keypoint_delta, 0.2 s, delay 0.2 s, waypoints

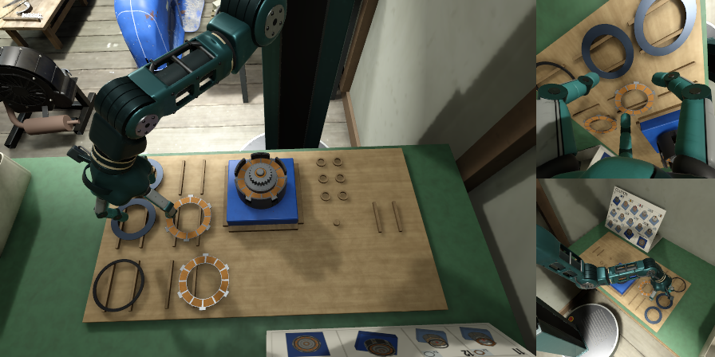R -250 540 231, 1 100 1, 83 -1 56, 87, tips 0 -52 153, 45 26 152, -45 26 152. Base. Camera 1450, -1 89 46, 100 1 0

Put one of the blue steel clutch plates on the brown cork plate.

R463519495498499504495502493t500500500i500500500m500500500 B500500501
